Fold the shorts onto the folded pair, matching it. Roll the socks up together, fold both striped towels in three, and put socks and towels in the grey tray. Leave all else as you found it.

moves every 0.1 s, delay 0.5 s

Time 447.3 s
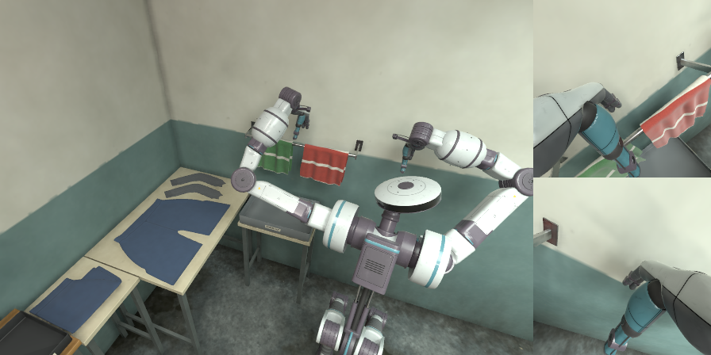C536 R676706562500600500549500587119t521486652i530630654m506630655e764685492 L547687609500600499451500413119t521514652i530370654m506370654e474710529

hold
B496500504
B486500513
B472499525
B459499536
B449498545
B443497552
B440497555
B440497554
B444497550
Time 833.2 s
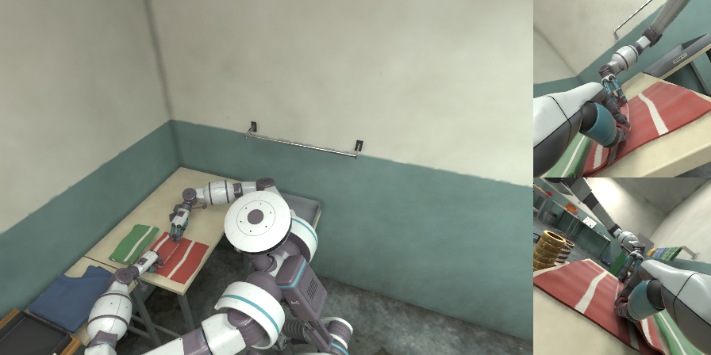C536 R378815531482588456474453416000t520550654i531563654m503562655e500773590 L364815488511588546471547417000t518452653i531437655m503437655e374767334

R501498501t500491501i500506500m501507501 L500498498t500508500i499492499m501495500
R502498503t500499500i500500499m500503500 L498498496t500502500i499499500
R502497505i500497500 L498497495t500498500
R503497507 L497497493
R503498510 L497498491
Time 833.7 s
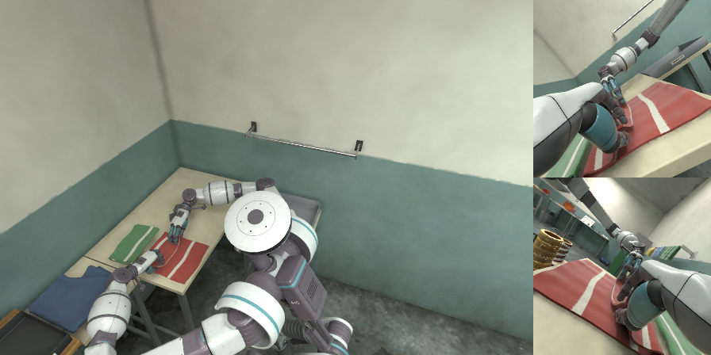C536 R377814530481588457472453416028t521534653i530584655m505580654e500773590 L364814488513588545469547418029t521466653i530417655m506417654e373768335

R504498513e505495502 L495498487
R506497515 L494497484
R507494516 L494494483e505494487
R506492517 L495492483
R505487516 L494487485
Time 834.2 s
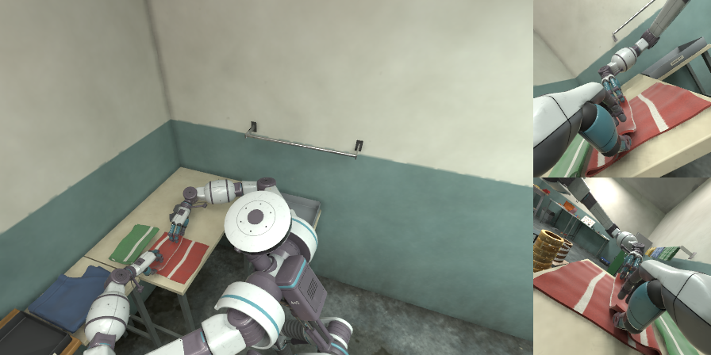C536 R379813534481588457473453416030t522533653i530583655m506583654e502772590 L362813485513588546469547418031t522467653i529416655m506416654e375768332

R504485512 L496485488
R502490506 L497490493
R501497502 L499497498
hold
hold
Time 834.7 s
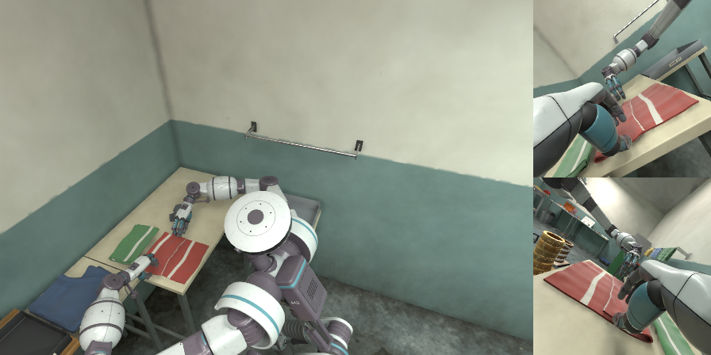C536 R382809542481588457473453416030t522533653i530583655m506583654e506770591 L359809476512588546469547418030t522467653i529416655m506416654e378766325

R502498499500502499500t500498500i500502500m500502500 L502499500499498499500t500503500i500498500m500498500
R504495498501505498500m500503500 L504496499498496499500
R506492498502507496500t500498500i500502500e513488504 L505493498496493499500
R508491498503509495500e516485505 L506491498495491498500
R510489497503512494500e520485505 L508491498493489497500
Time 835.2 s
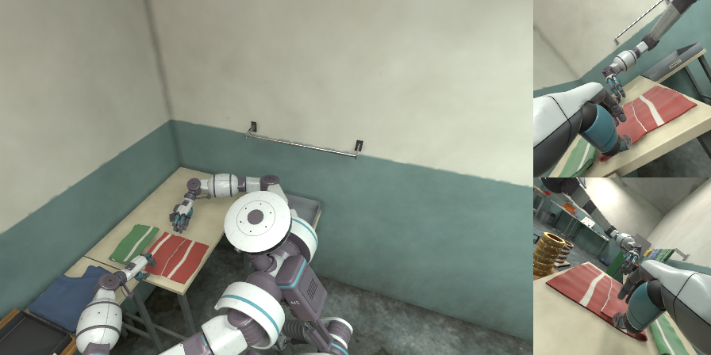C536 R383807544481588457472453416030t522533653i530583655m506583654e506769592 L358806475513588545469547417030t522467653i529416655m506416654e378765324

R511489496504514493500e524483505 L510491497492487497500
R511488496504515493500 L511489497492487497500e502465495
R512489496504514493500 L511490497492487497500
R511490496504514493500 L510491498492486497500
R511492495504514492500 L510493498492486496500
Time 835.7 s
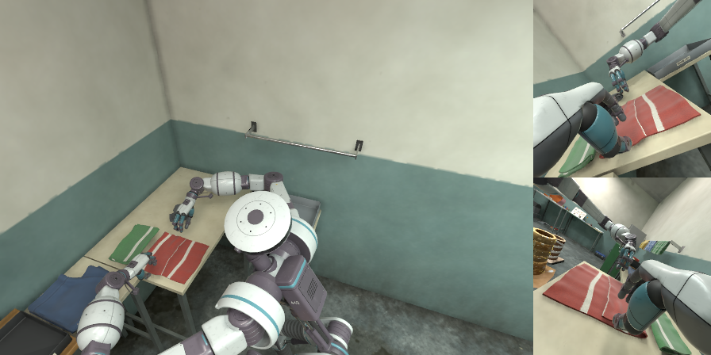C536 R385803543482591462459458419035t521531653i530585655m505586654e511765593 L361804474511591541480542411035t522470653i529415655m506415654e379760322

R510494495504514492500 L511494497492487496500
R510496495504515493500 L511496497492487497500e501477504
R511497494504515494500 L511497498493486498500e500480505
R512498495504515495500 L512498498494485498500e500486504
R511500494503515496500 L513500498495484499500e499491505
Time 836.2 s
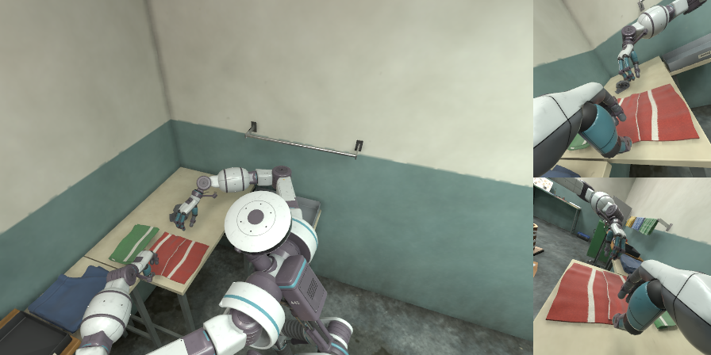C536 R392798541488596474431473433035t521531653i530585655m505586654e524754595 L366799472507596527509527404035t522470653i529414655m506414654e380740320

R511500492503516496500 L513500500495484500500e497491507
R510499490503516497500 L513500502495484500500
R510501489503516497500 L514500503495484500500
R509501489504516497500 L515501504496484500500
R509502488504516497500e499491500 L516501505496483500500
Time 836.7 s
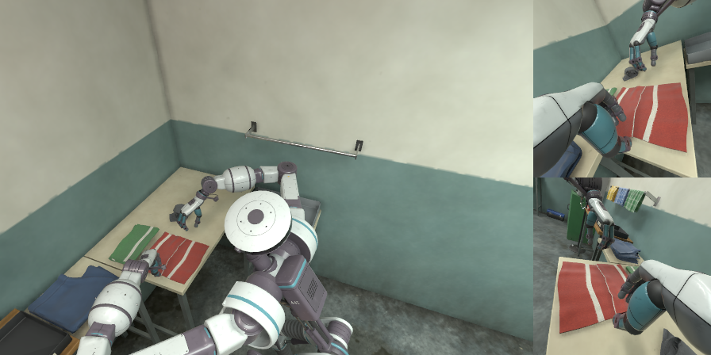C536 R398797539493598483414485452035t521531653i530585655m505586654e530749596 L372798470506598518533515407035t522470653i529414655m506414654e380732321

R508503486503516497500e494492500 L516502506495483500500
R508503485503516497500 L517502507495484500500e488487536
R508504485504516497500 L517504508495484500500e488486540
R507504484504516498500 L517503509495485500500
R507505486503515498500 L516504508495486499500
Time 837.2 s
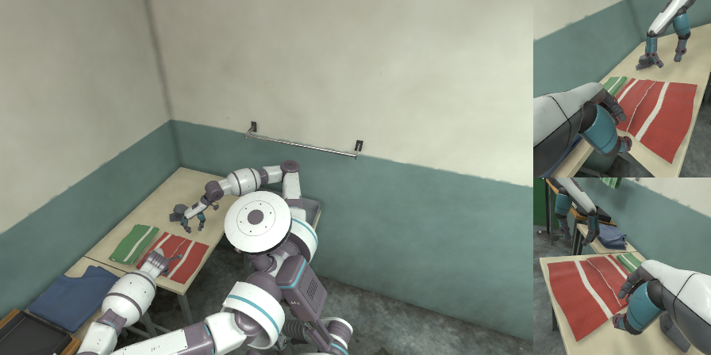C536 R404797533495599491402493482035t521531653i530585655m505586654e534745595 L380798471502599511563508423035t522470653i529414655m506414654e376728331

R506505488502512498500 L513504506496488499500
R504504491502508498500 L510504505497491500500
R502503493502506498500 L507503503497494500500
R502501496 L504501501
R501501498
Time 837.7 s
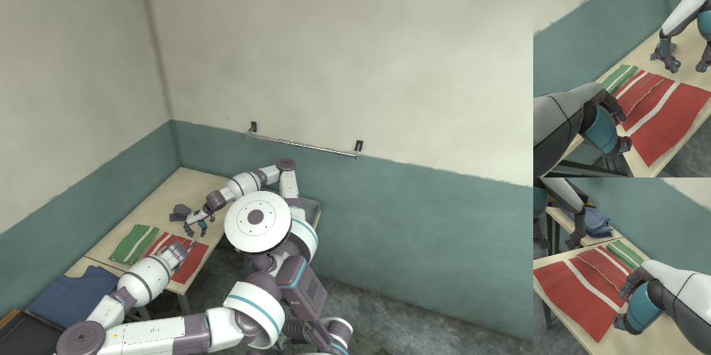C536 R408799525498600498401498512035t521531653i530585655m505586654e526743595 L389799474500600504583502444035t522470653i529414655m506414654e370722351

hold
L500500500500500500500
L500501500
R501503500 L502504500
R503506499 L504507499
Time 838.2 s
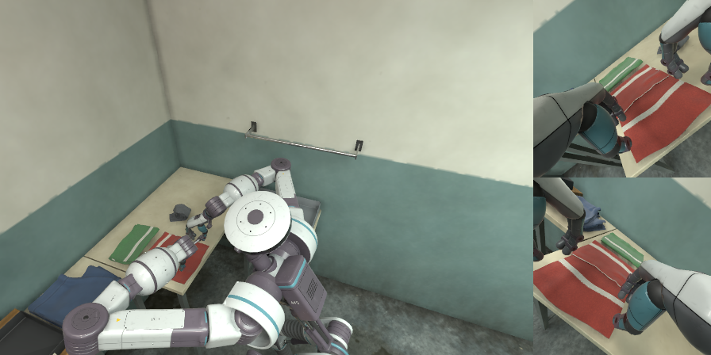C536 R409800522500600500402500522035t521531653i530585655m505586654e521742595 L392800476500600500588500452035t522470653i529414655m506414654e368720359

R505511498 L506510499e499501505
R505515498 L507514499
R505519498 L507518499
R504521498 L506522498
R502520499 L504522499
R501518500 L502518500e497508504
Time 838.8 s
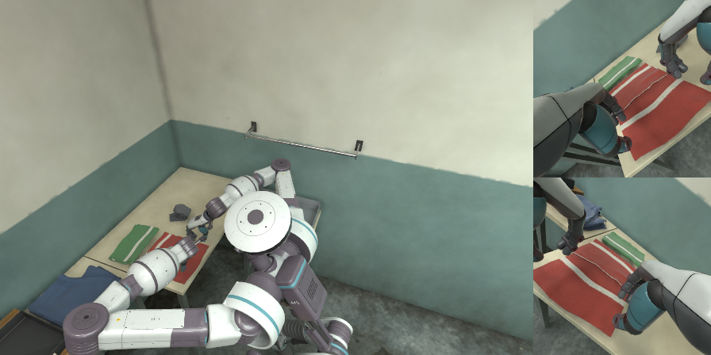C536 R411803522500600500402500522035t521531653i530585655m505586654e522744595 L393803475500600500588500452035t522470653i529414655m506414654e368721360

R501513500 L500513500
R501509500 L500509500
R500507500 L500507500
R500507500e500499500 L500507500
R500506500 L500506500
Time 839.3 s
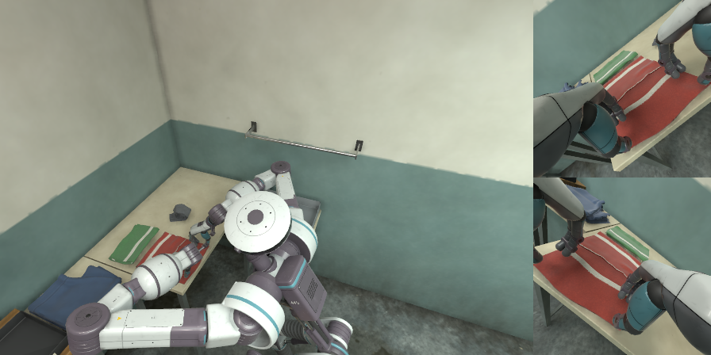C536 R412813521500600500402500522035t521531653i530585655m505586654e522749595 L396814475500600500588500452035t522470653i529414655m506414654e366728364

R500503500 L500504500
hold
R500501500
Lm499500500
Li501500500
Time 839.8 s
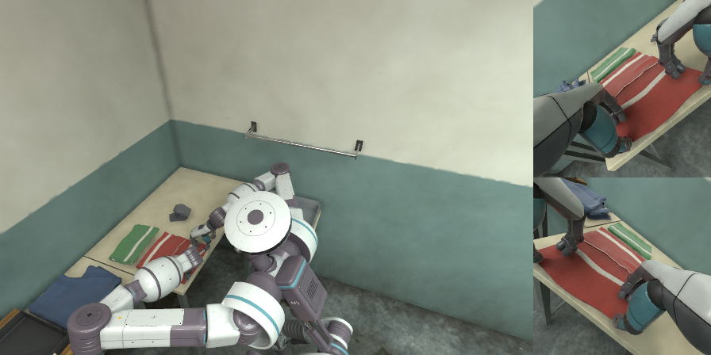C536 R412818521500600500402500521035t521531653i530585655m505586654e522750595 L396818475500600500588500452035t522470653i529414655m506414654e366730365

Rt500502500i500499500m500499500 Lt500499501i500502500m500501501
R499501500t500505500i500495500m500496500 L499501500t500496500i500506500m500504500
R499501501 L498501500t500495500m500505500
R498501501t500504500i500495500m500496500 L498501501t500494500i500506500m500505500
R498501501t500504500i500495500m500496500 L498500501i500506500m500505500
R498501501i500495500m500496501 L498500501t500496500i500506500m500505500
R498501501t500504500i500495500m500496501 L498501500t500495500i500507500m500505500
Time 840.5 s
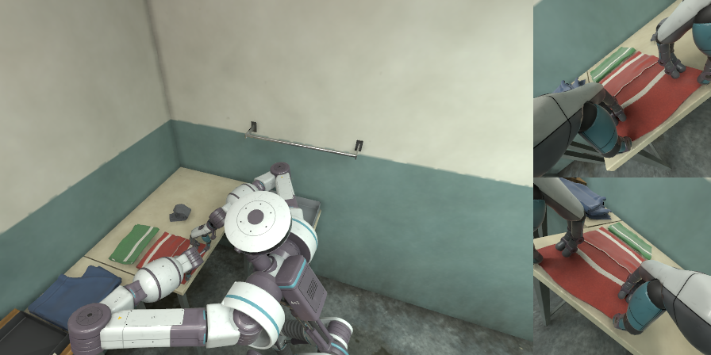C536 R412818521500600500402500521034t521531653i530585655m506586654e522750595 L396818475500600500588500452034t522470653i530415655m506415655e365730365

R498501501t500504500i500494500m500496500 L498501500t499495500i500507500m500505500
R498502501t500504500i500494500m500495500 L498501501t499495500i500507500m500505500
R498502501t500504500i500494500m500495500 L498501501t499494499i500508499m500506499
R498501501t500504500i500493499m500495500 L497501501t500493499i500509499m500506500
R498502501t499504500i500493499m500495500 Lt500497499i500509499m500506500
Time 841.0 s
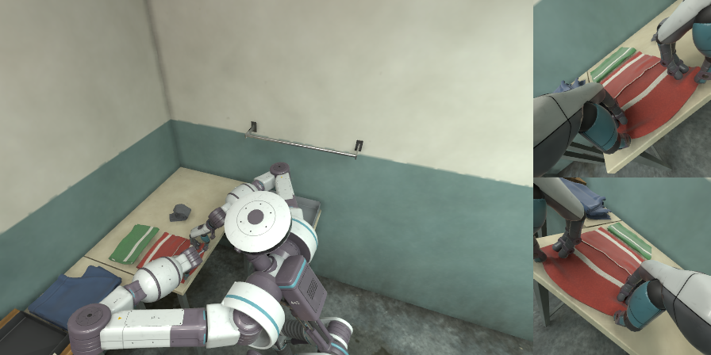C536 R411818521500600500402500521020t522538653i530577655m506579655e521750595 L395818475500600500588500452019t522463654i530425655m506423655e365730364

R498502501t499505500i500493500m500495500 L497501501i500507499m500505500
R498501501t499505500m500495500 Lm500506500
R498502501t500506499i500493499m500495500 L498502501m500506500
Rt500508499i500497499m500495500 Lm500506500
Rt500504499m500495500 Lt500492498i500507497m500502498
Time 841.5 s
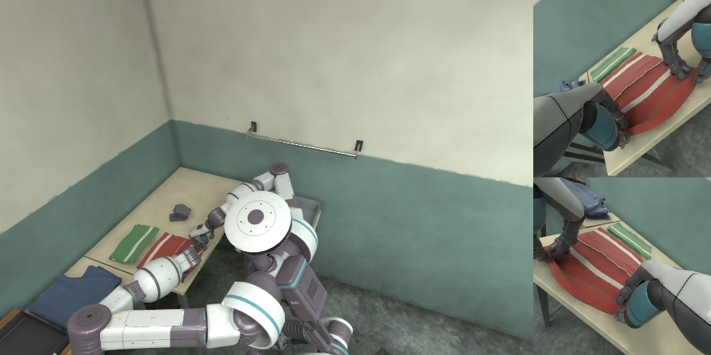C536 R410818522500600500402500522007t522543653i530569655m506571654e520750595 L394818476500600500588500452004t522457653i530434655m506431655e366730364

Rm500495500 Lt502478493i499515494m501505496
Rt501517495i499488496m501496498 Lt503466487i498523489m501509494
Rt503530489i499479492m501492495 L499501500t504463485i498526488m501510495
Rt504540482i498472487m501489493
hold
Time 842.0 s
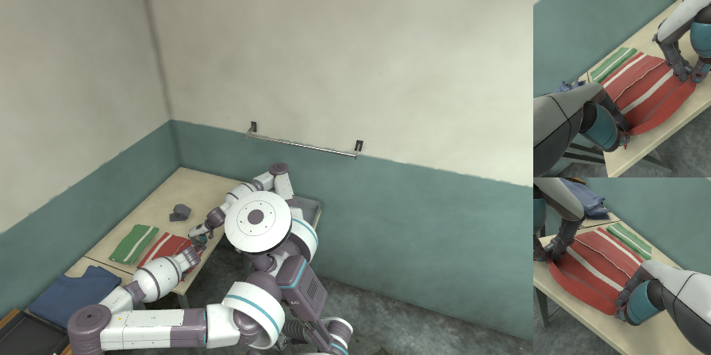C536 R409818522500600500402500522001t522544654i530566656m506565655e520750595 L393818476500600500588500452001t522459653i530437655m506438655e365731364

Rt504538482i494476488 Lt504463484m501506497
Rt505537483
hold
Lt504463484
R500501501i498474488
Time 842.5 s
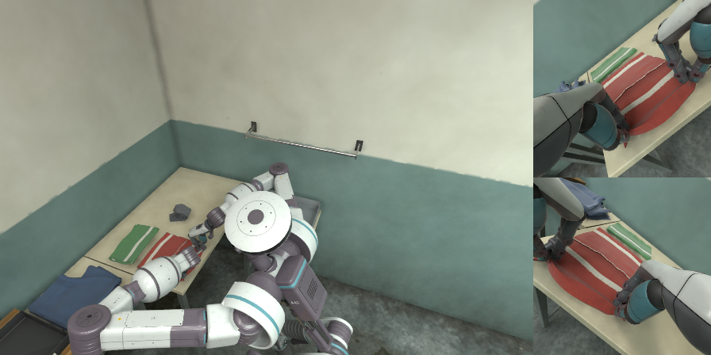C536 R409818522500600500402500522000t522548654i533562655m506563654e520750595 L393818476500600500588500452000t522457653i530438655m506443651e366731364

R498498502500500499500 L498499501500500499500
R496495503499500498500 L496495502499500498500
R493491503499500496500m502489495 L493490503498500496500
R490487504498500494500 L490486503498500495500t504463484
R486483505497500492500 L486484504497500493500e503487492
R483482506497500491500 L483483506497500491500e504486495
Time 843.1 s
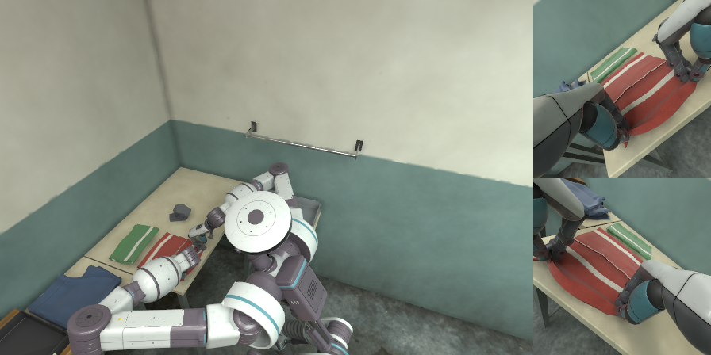C536 R409818522500600500402500521000t520548653i530563655m505562654e519750595 L393818476500600500588500452000t522457653i530438655m507444651e366730363

R481483507497500490500e478485497 L480482508497500490500
R480484508496500490500 L479484508496500489500
R478482508496500490500 L479483508496500490500
R480485507497500489500 L480485507497500490500
R479485507497500490500 L479485507497500490500
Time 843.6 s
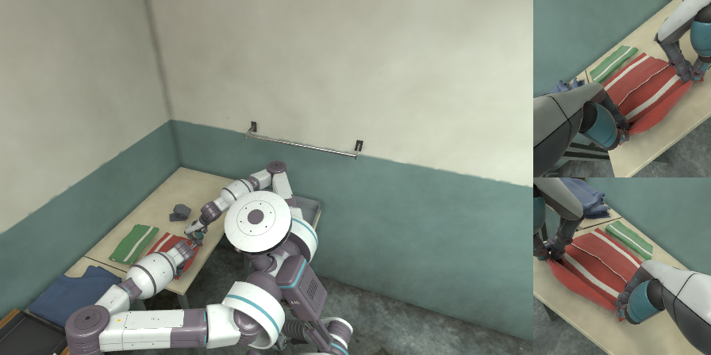C536 R405811524510599496403511521000t520548653i530562655m507562654e512745594 L388811478510599496587489453000t522456653i530438655m507447650e367725361

R478486507496500490500 L478486507496500489500
R477490508496500489500e470490490 L477490509496500489500t505463484
R476495510496500488500 L476495510496500489500
R474500510496500488500 L475500509496500488500m500503499e497505517
R474506509496500488500 L475505509496500488500
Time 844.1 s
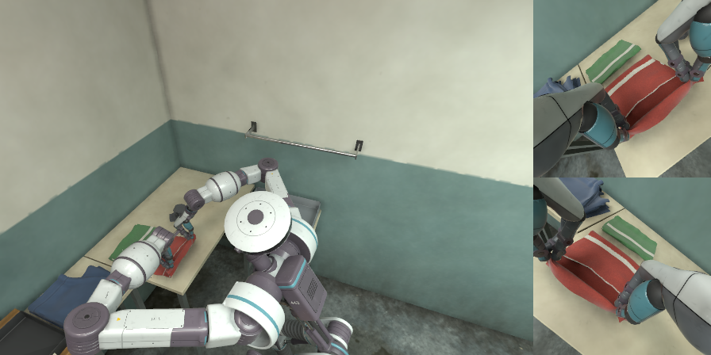C536 R395802528529595489407531520000t520548653i530562655m507562654e498739591 L378802482529595489583469454000t521456653i530438655m507447650e367723361

R475509509496500488500 L476509509496500489500
R476509509497500489500e466502483 L477510509496500489500
R477511508497499490500 L477512508496500490500m499503498
R477512508497499491500 L478512508497500491500
R478516508497500492500 L479515507497500492500
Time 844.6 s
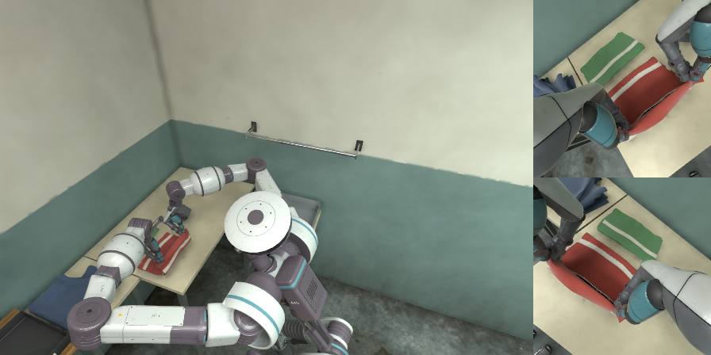C536 R382799532549585481416552517000t520548653i530562655m507562654e480738585 L366799486549585482574448457000t521455653i530438655m507447650e366726370

R479515507498500493500 L480514507497500493500
R483514506499500495500 L483514507498500495500
R486512505499500496500 L487512505498500496500t503482493i499511495m500496501
R490508504499500497500 L491509503499500497500t503482494i500508496
R494506502500500498500e489502492 L494507502499500498500t504478492i500511494m501498501
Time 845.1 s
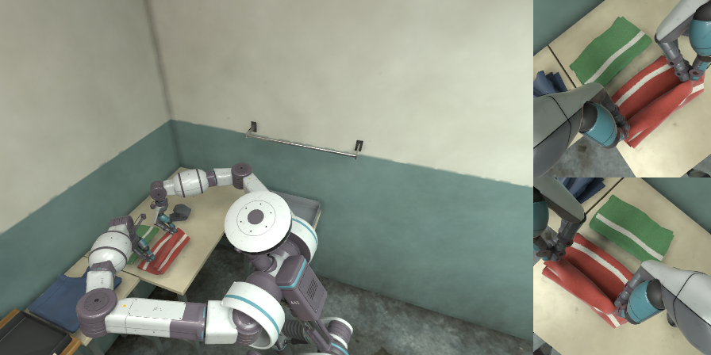C536 R370804537565572476428569512000t520548653i530562655m507562654e462742575 L355804490565572476562431462000t520452652i529441654m506446650e364735383

R497504501500500499500e495499496 L497504501t505470487i500518490m501503499
Lt503479491i499513493m500501500
Lt502487494i499509496m499499501
Lt501495497i501504498m499496502
Lt500503499i499499500m499494503
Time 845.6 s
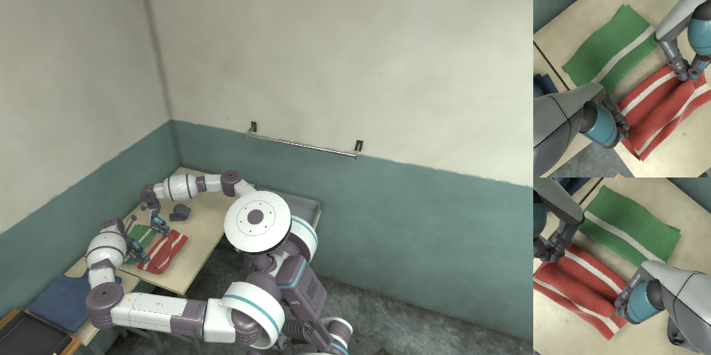C536 R362810540571565473435575510000t520548653i530562655m507562654e453746568 L347810493572565474555424464000t520450652i530439654m506443650e364741391

Ri498475488m499490494 L500499500501500501500t499504500i500497500m499494503
R500500500499500498500t504523490i499489496m499498497 L505494498502500506500t500505501i500496501m499494502e500488488
R500500500499500497500t502498498i500511501m499514500 L510488496504500510500t500505501i501493501m500494501e500481479
R500499499499500498500t501479500i499525500m500520500 L513485495505500513500t500504501i499493501m500493500
R500498500t501475501i499525500m500526501 L514488494505500513500t500502501m501495500
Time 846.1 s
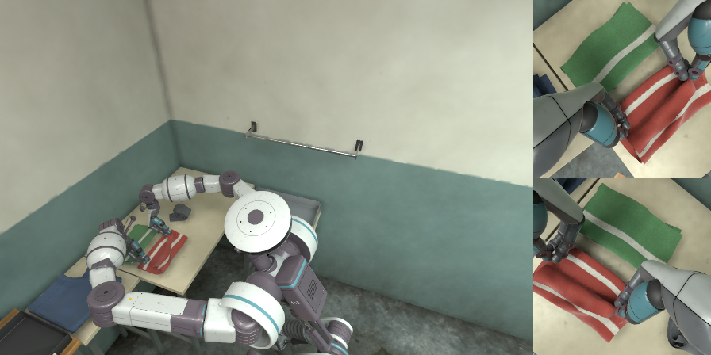C536 R362811540571565473435576510000t520548653i530562655m507562654e452746568 L347811493572564473555424465000t521449651i532438654m506441652e364741392

R499497501501500503500t500477501i500522499 L514490495505500513500
R499497501503500508500t500491500i500509499m500513500 L513493496505500513500
R500496501505500512500i500502499m500507500 L513495496505500513500t501499501
R500496500505500514500t500501500m500505500 L514496495505500513500i500501500e504485481
R500496500505500515500i500499500 L514498495505500512500
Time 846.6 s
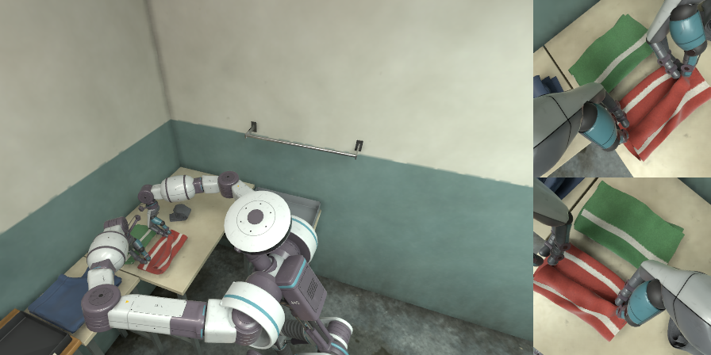C536 R362810540573562472437578509017t521540653i530577656m506577654e451746567 L350807492560576477566436461005t520456652i531430655m505431654e364733381

R501497500506500516500m500500501 L513499495505500512500t501499500i499501499m500501500
R502499500506500516500m500497500 L513501495505500513500
R502498500505500515500m500496500e527495516 L513500495504500513500
R503498499505500514500 L513501495504500513500
R503498498504500514500m500498500 L513501496505500513500e503493493
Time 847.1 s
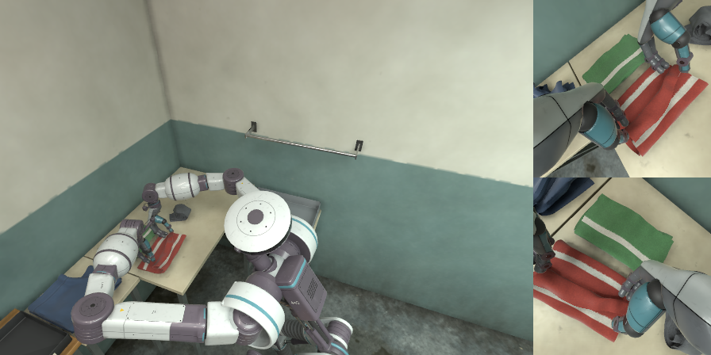C536 R361809540560576478424564514047t521525653i530591655m506594654e461743574 L357804490539591485579459455006t521455653i531429655m506429654e366725370

R504498498504500514500 L513502495505500513500
R506498499504501513500e523499511 L513504495504500513500
R508497498505501513500e523497510 L513504495505500513500
R509498497505500513500e524498510 L513505496504500511500
R506500497e514502506 L508503497502500507500
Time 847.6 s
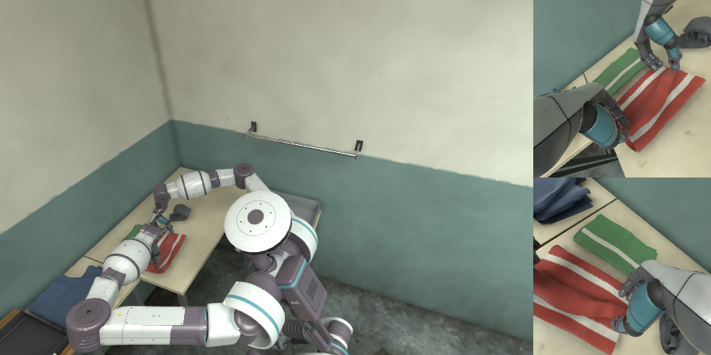C536 R361809540536592487410538519045t521525653i530590655m506591654e474742582 L363804487515599494587484453005t521455653i530430654m506430654e367722363

R502500500500500502500e505501502
L499502500500500500500
hold
R501501499500500500500t500501500i500498500m500499500
R504501497501500502500t500505500i500495500m500495500 L501500501
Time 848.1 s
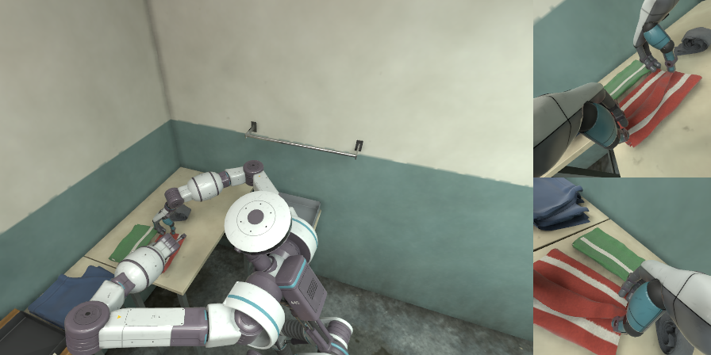C536 R364807539513599496403514522045t521525653i530590655m506590654e485741587 L369806485493600503588508452005t521455653i530430654m506430654e367722362

R508502495501500503500t500508500i500492500m500492500 L502501502500500501500
R510503496501500504500t500511500i500490500m500489500 L502502503501500502500
R511503496502500505500t500511500i500489500m500489500 L503503504501500502500
R511503496502500505500t500510500i500495500m500495500 L503504504501500502500
R511503496502500505500t500503500i500495500m500495500 L503505504501500503500
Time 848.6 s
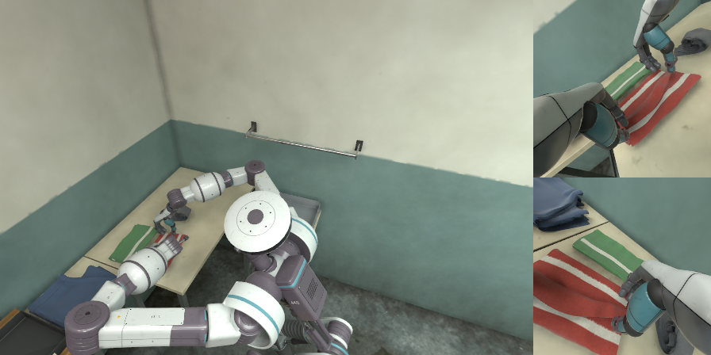C536 R364808539512599496403513522044t521526653i530589655m506590654e486741587 L369806485492600503587509452005t521455653i530430654m506430654e367723362

R511504496502500506500t500503500i500496500m500497500 L503506504501500503500
R512504496502500507500t500503499i500496499m500498499 L503507503501500503500
R512504496503500508500t501514496i500490497m500495498 L502507501501500503500
R511503496503500509500t500501500i500499500m500499500e517505505 L501508500501500503500
R507505497502500507500t500506498i500496499m500498500 L501509500501500502500
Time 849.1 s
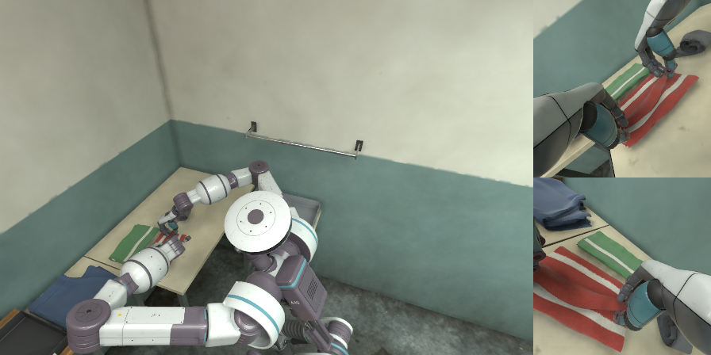C536 R369809537504600499403505522018t522539653i530577655m506577654e492743590 L370808487489599504587512452005t521455653i530430654m506430654e367724364

R503507498501500503500t499494502i500505502m500501501 L500509500501500502500
R501508499501500502500 L499508500501500502500
R501508500 L500507500e499503504
R501507500501500502500 L501505500500500501500e499500505
R501506500 L501503500
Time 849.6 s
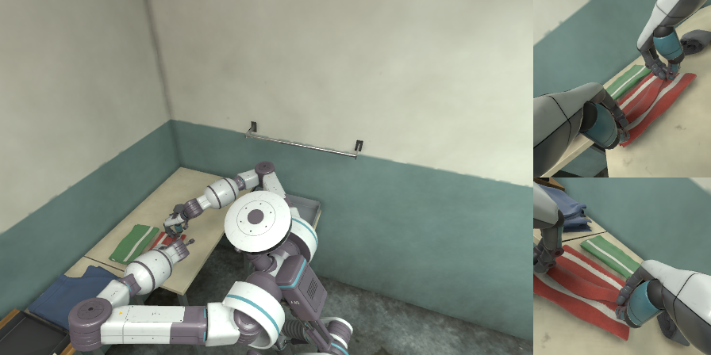C536 R375811535489599504403488522003t522547652i530570653m506572654e501747592 L371812488483598507586518453005t521455653i530430654m506430654e366728367

R501506500500500501500 L500504500
L499503500
hold
R501502500
Rt500498501 L500501500
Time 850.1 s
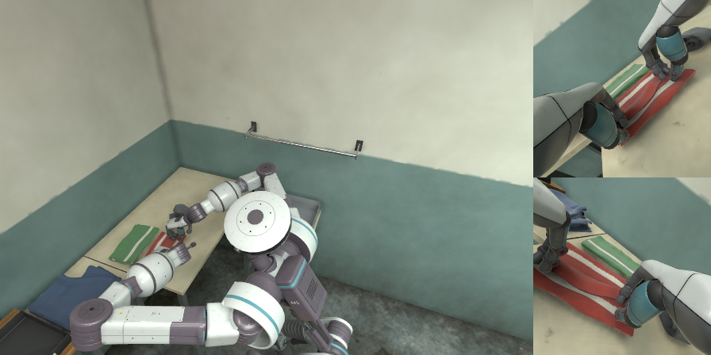C536 R375815534485599506404484521009t521543653i530573655m506573654e502750593 L371815488480598507586521453005t521455653i530430654m506430654e365729369

R500502500 Lt500499500
Rt500496501i501501500m500502501 Lt500502500i500498500m500497500
R498502500500500499500t500491500i501505499m500505500 L498500501499500498500t500507500i500494500m500492500
R497502501499500497500t500486500i501510499m500509500 L496500501498500496500t500512500i500491501m500488501
R496502501499500497500t500481500i500515499m500511500 L495500502499500496500t500516500i500488501m500484501
